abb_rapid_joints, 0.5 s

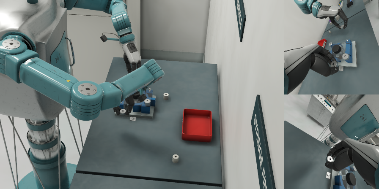R joints 85 31 -90 88 117 -95 -107, 391 -138 88, 0 1 -100, -96 27 0, 16, tips 15 31 124, 24 62 125, 6 62 125. L joints 63 46 -69 130 53 -68 28, 395 88 98, 1 0 -100, -64 77 0, 17, tips 16 -31 124, 24 -63 126, 6 -62 125. Torso joints 344. Base. Camera 600 -1296 1062, -9 79 -61, 99 12 0
T_ROB_R: MoveAbsJ [85.3,30.9,-89.9,88.3,116.8,-95.3,-107.0], vmax, fine, tool0;
T_ROB_R: g_MoveTo 16.4;
T_ROB_R: Set_thumb [14.5,30.8,123.9];
T_ROB_R: Set_index [24.1,62.0,125.4];
T_ROB_R: Set_middle [6.0,62.4,124.9];
T_ROB_L: MoveAbsJ [62.7,46.4,-68.6,129.7,53.2,-68.1,28.4], vmax, fine, tool0;
T_ROB_L: g_MoveTo 16.6;
T_ROB_L: Set_thumb [16.1,-30.9,124.2];
T_ROB_L: Set_index [24.1,-63.1,125.6];
T_ROB_L: Set_middle [6.4,-61.9,124.8];
Set_torso [344.2];
Set_base [0.0,0.0,0.0];

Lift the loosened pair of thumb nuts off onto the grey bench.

T_ROB_R: MoveAbsJ [79.5,32.4,-94.4,81.6,111.4,-91.8,-117.5], vmax, fine, tool0;
T_ROB_R: g_MoveTo 1.8;
T_ROB_R: Set_thumb [16.3,47.0,119.3];
T_ROB_R: Set_index [21.9,52.3,122.5];
T_ROB_R: Set_middle [5.8,55.3,121.9];
T_ROB_L: MoveAbsJ [54.6,56.9,-74.8,129.0,64.9,-51.3,-6.4], vmax, fine, tool0;
T_ROB_L: g_MoveTo 2.0;
T_ROB_L: Set_thumb [17.8,-46.6,119.2];
T_ROB_L: Set_index [23.1,-55.1,122.7];
T_ROB_L: Set_middle [6.0,-55.7,122.4];
Set_base [-0.1,0.0,0.0];
